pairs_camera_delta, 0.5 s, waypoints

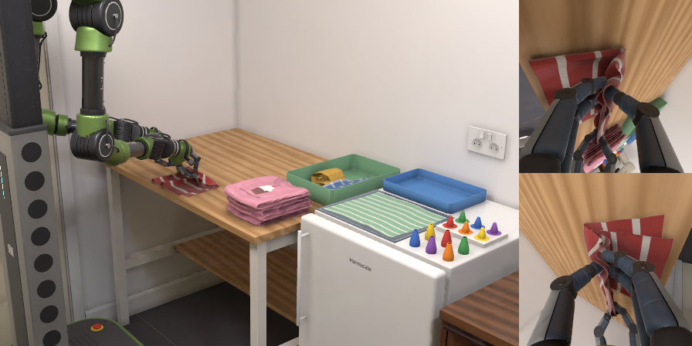R -243 -3 2695, 32 60 73, -69 68 -25, 0, tips 0 -8 145, 12 3 147, -12 3 147. L -337 -43 2811, 56 71 44, 62 -70 34, 0, tips 0 6 144, 12 -6 147, -12 -5 147. Base. Camera 956, 0 -94 -33

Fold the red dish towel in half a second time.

R: position x=+22 y=-22 z=+9 rotation rx=-1.7 ry=-0.7 rz=+2.2 thumb thumb_x=+0 thumb_y=+32 thumb_z=-21 index index_x=+0 index_y=-27 index_z=-17 middle middle_x=+0 middle_y=-27 middle_z=-16 | L: position x=+21 y=-23 z=+10 rotation rx=-1.6 ry=-0.3 rz=+2.2 thumb thumb_x=+0 thumb_y=-31 thumb_z=-20 index index_x=+0 index_y=+28 index_z=-17 middle middle_x=+0 middle_y=+26 middle_z=-16 | base forward=+0 left=+0 turn_left=+0.0
